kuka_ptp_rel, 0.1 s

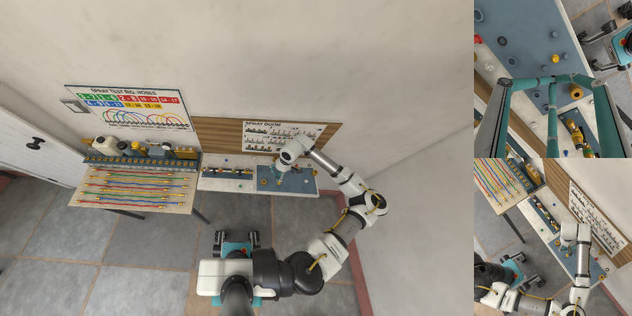R joints 85 59 -77 106 -94 96 110, 494 -240 71, 0 0 -100, -46 89 0, 7, tips 0 -8 198, 9 6 198, -9 4 198. Torso joints 282. Base. Camera 123 -9 980, 47 1 -88, 1 -100 -1

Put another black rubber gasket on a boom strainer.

PTP_REL {A1 0.66, A2 -3.42, A3 0.17, A4 -0.97, A5 0.13, A6 0.91, A7 2.42}
